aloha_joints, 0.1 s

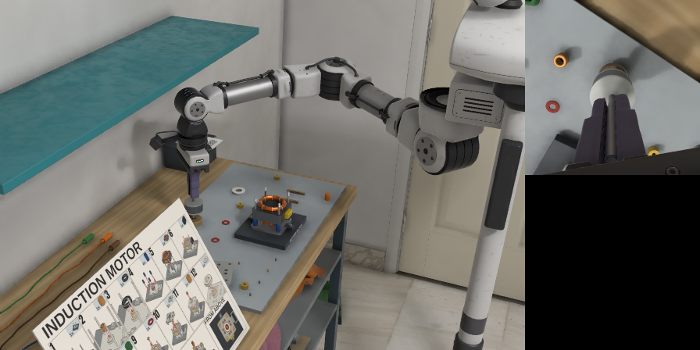R joints 38 97 -95 88 97 -85 5, 805 58 919, 0 1 -100, 70 -72 -1, 8. Torso joints 645. Base. Camera 102 1380 1733, 33 -83 -46, -93 -38 2
[0.666, 1.689, -1.650, 1.535, 1.697, -1.488, 0.087, 0.07, 0.645, 0.000, 0.000, 0.000]

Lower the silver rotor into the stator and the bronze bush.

[0.664, 1.709, -1.625, 1.562, 1.714, -1.510, 0.144, 0.00, 0.645, 0.000, 0.000, 0.000]
